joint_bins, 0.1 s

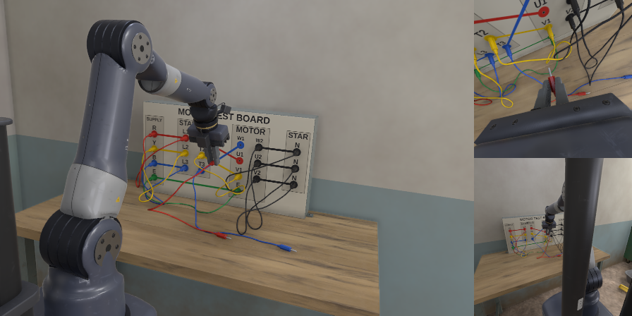R joints 4 23 80 0 53 1, 585 -42 203, 40 -4 -91, -9 -100 0, 12. Torso joints 392. Base. Camera -459 -458 503, 92 30 -25, 32 -94 5

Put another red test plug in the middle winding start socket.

128 139 108 129 137 123 1 128 128 128 128
